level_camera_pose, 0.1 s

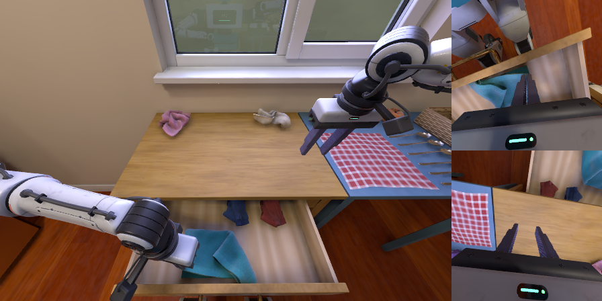R 256 318 322, 0 98 21, -100 0 -2, 48. L -122 521 87, 3 100 -4, -98 4 21, 4. Base. Head 0 45. Camera 1289, 0 71 71, 100 0 0
R564580331500598521400500498048 L469630272503600496402504521004 B500500500 E500500

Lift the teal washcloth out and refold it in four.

R562580331500598519400500496048 L471622273500600495403502526000
